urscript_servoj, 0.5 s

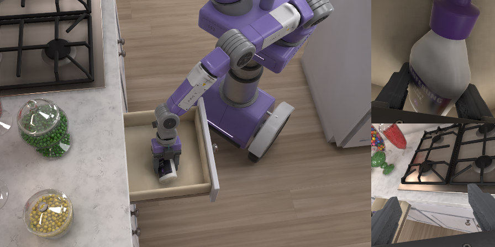R joints 74 -44 -14 132 54 64 100, 181 -419 1226, 85 -20 -48, -36 -89 -26, 94. L joints -18 89 -20 46 -28 40 87, 659 62 733, 33 24 -91, -76 65 -10, 59. Torso joints 212. Camera 1088 405 2085, -40 -26 -88, -60 80 4
servoj([1.2853, -0.7750, -0.2412, 2.3023, 0.9460, 1.1224, 1.7416]) # right
rq_move(0) # right
servoj([-0.3193, 1.5527, -0.3547, 0.7968, -0.4900, 0.7002, 1.5271]) # left
rq_move(94) # left
set_torso([0.212])

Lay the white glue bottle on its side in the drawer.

servoj([-0.3208, 1.5483, -0.3541, 0.8020, -0.4897, 0.6987, 1.5276]) # left
rq_move(0) # left
